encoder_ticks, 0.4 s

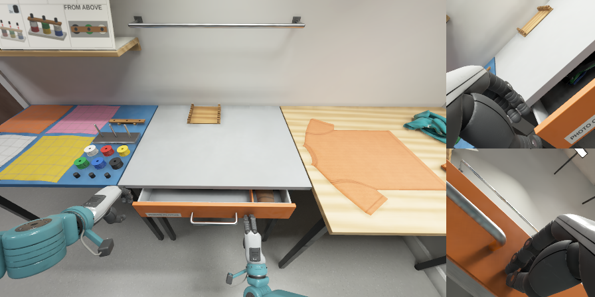R joints 23 10 -83 52 -100 -91 139, 443 -89 669, 96 0 -28, 28 0 96, 0, tips 14 40 124, 22 49 125, 4 49 125. L joints 46 80 -73 143 2 -62 86, 409 285 816, 21 0 -98, -98 1 -21, 30, tips 15 -25 124, 21 -69 125, 4 -70 125. Torso joints 236. Base. Head 0 45. Camera 179 0 1292, 71 0 -71, 0 -100 0
2313,2164,1099,2638,914,1010,3625,0,14,40,124,22,49,125,4,49,125,2566,2962,1212,3673,2072,1345,3025,30,15,-25,124,21,-69,125,4,-70,125,236,0,0,2048,2049,2559

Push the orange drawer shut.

2319,2159,1102,2627,916,1015,3631,0,15,43,123,22,50,125,4,49,125,2566,2962,1213,3673,2072,1345,3025,30,15,-24,124,21,-69,125,4,-70,125,236,0,0,2048,2050,2559
